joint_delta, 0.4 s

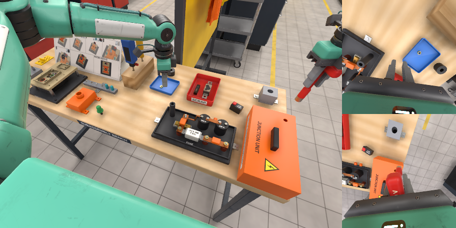R joints 113 42 -108 89 -74 88 -157, 642 -256 215, 0 -1 -100, 37 -93 0, 21. L joints 106 39 -115 93 103 -75 -19, 632 223 100, -1 -1 -100, 93 36 -1, 18. Torso joints 657. Base. Camera 129 25 543, 60 21 -77, 32 -95 0

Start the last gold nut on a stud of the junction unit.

R501500500500501501500479 L478472460364528531906500 B500500500
